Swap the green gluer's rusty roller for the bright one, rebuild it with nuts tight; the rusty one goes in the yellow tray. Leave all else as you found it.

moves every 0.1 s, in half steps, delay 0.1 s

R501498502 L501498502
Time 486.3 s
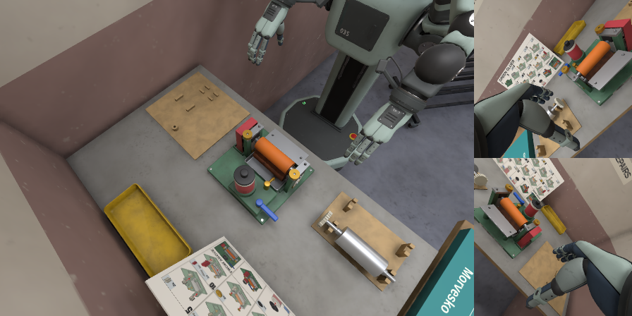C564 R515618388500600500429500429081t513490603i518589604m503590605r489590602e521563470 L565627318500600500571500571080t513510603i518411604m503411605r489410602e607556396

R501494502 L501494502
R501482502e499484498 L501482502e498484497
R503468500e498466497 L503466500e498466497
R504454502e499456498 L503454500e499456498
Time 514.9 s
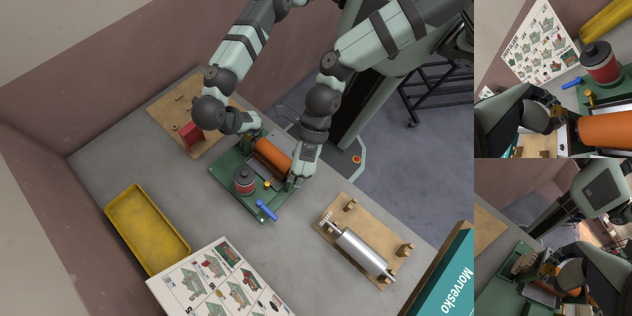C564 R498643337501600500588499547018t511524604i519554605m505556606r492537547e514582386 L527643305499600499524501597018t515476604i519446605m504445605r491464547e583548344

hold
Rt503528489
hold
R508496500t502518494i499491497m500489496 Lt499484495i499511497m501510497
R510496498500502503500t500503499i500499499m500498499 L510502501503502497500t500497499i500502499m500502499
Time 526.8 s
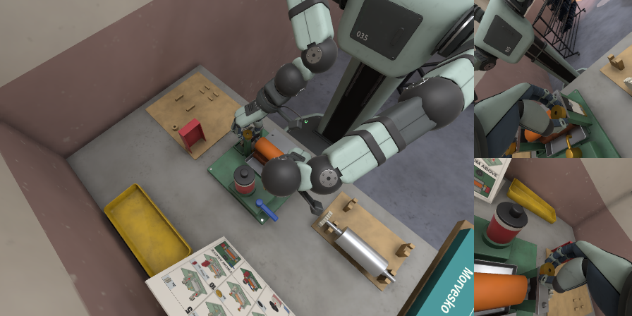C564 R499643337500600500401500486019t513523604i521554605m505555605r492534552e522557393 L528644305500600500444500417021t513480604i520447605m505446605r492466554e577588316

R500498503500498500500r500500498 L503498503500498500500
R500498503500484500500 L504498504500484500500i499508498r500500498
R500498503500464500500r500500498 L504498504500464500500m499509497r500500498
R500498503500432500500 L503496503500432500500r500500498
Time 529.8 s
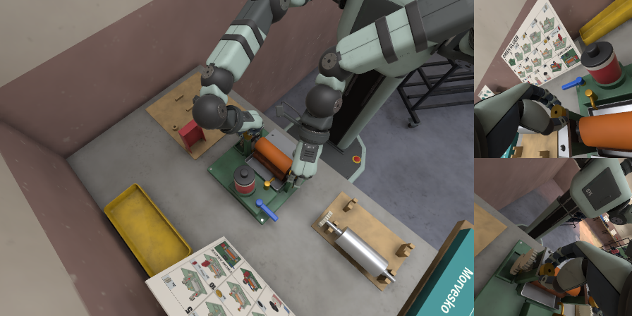C564 R498642337500600500588500547020t512522605i520554605m505555605r491537546e513583387 L527643304498600499524501597019t515478604i520446605m505446605r492464547e585550335

R508498500500504500500 L509502503501504496500i500499500m500499500
R508498500500508500500m500501500 L509502503501508499500t500501500
R507498501500516500500t499500500i500501500m500501500 L506502503501516499500i500500499m500499500
R506498503500526500500t499499500i500502500m500503500 L506502503500526500500t499503500i499499500m500498500
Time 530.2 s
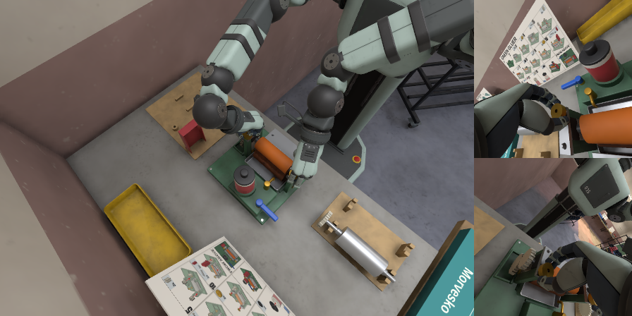C564 R499642337500600500591500541024t514519605i520555606m505556605r491537546e512582388 L528643304500600500530500595023t516480605i521443605m505444606r492464547e586550334

R503500503500556500500t499496500i499508500m500506500r500499502 L504500501500556500500t498506500i499494500m500493500r500501502
R500500503499590501500t499495499i500508500m500506500r500499504 L503498503501590499500t498506500i499492500r500502505
R500498503497608500500r500499505 L503498503500608500500t498503500r500502506
R500496503499610499500t500499500i500502500m500502500r500499505 L501496501499610501500i500498500r500501505
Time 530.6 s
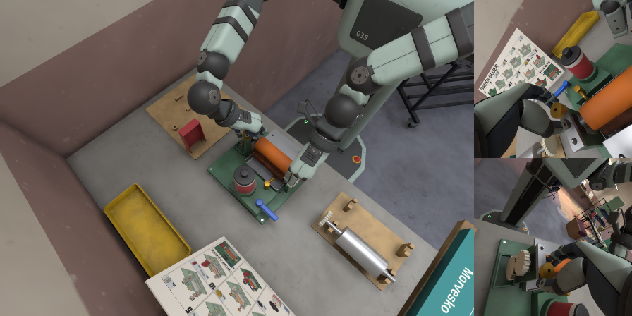C564 R499642337500600500599501484036t512514604i520563606m505562605r491535550e506571400 L528644305501600500578499563036t514485605i519436605m505437606r492466551e599547323

R499498501499612499500t500501500r501499504 L501496501499612501500m500500499r500501504
R499500501499612499500r501499504e473468584 L500498500501612501500
R499498501497612500500 L500498500501614501500t499500500i500501500
R499498501497610500500 L500498500500614500500
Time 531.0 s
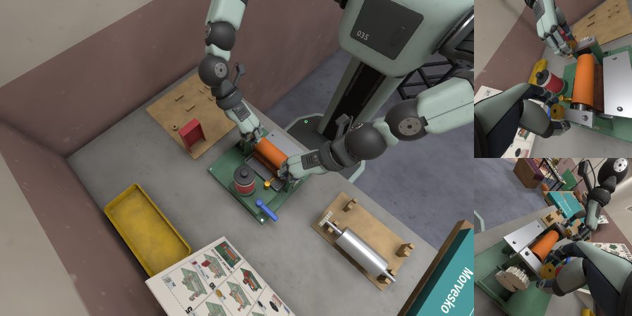C564 R499643337500600501562501422036t512515604i520564606m505563605r492534555e501564414 L528644305500600500600500495036t513485605i520436605m505437605r492467555e608551312

R499498501497610500500 L503500500499612501500
R500498500499612499500 L503500500500612500500
R500498500499612499500 L503500500500612500500
R501498499499610501500 L503500500500610500500
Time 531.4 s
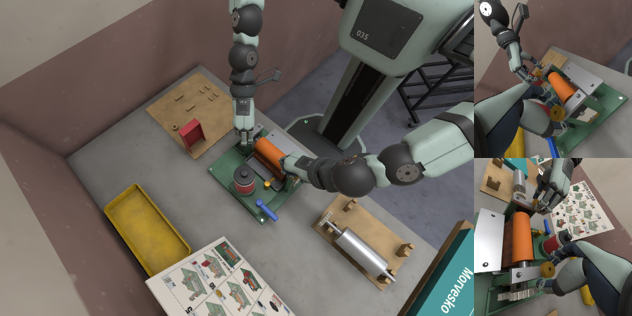C564 R499643337501600501473501404036t512515604i520563606m505563605r492534555e504556420 L528643305500600500554500416035t513485605i520437605m505437605r492467555e599564307

R501496499499610501500 L503500503500610500500
R503496497499610501500 L503500503499610499500
R503498497500612500500 L504500501499612499500
R503498500500608500500 L504500501499606499500e429586544
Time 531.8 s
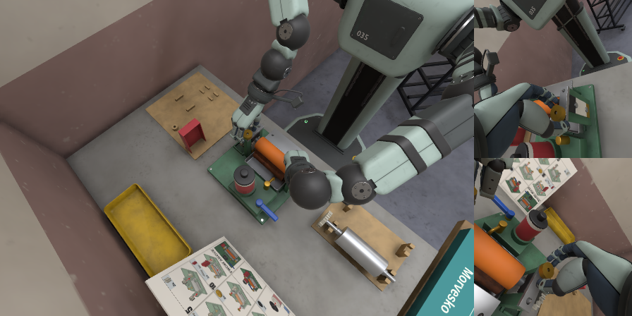C564 R499642337500600500416500445036t512515604i520563606m505563605r492534555e514552407 L528644305500600500484500401035t513485605i520437605m505437605r492467555e587577310

R504498501499574501500 L504500504499572499500
R504500501499532501500 L503498506499530499500
L503496506
hold
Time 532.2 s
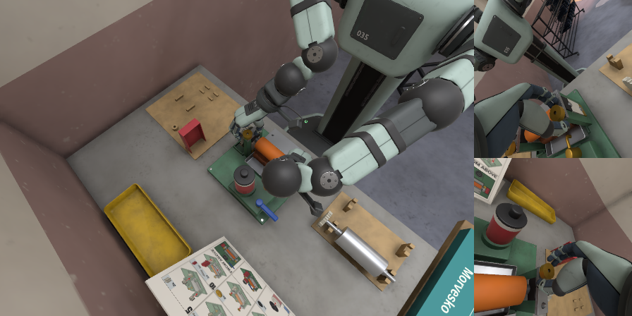C564 R499642337500600499401500486036t512515604i520563606m505563605r492534555e524555393 L528644305500600500443500418035t513485605i520437605m505437605r492467555e577588316

Rt500501500i500498500m500499500 Lt500499500i500501500
Rt500504500i500495500m500495500 Lt500495500i500505500m500504500
Rt500505500i500494500
Rt500505500i500494500m500495500 Lt500495500i500505500m500504500
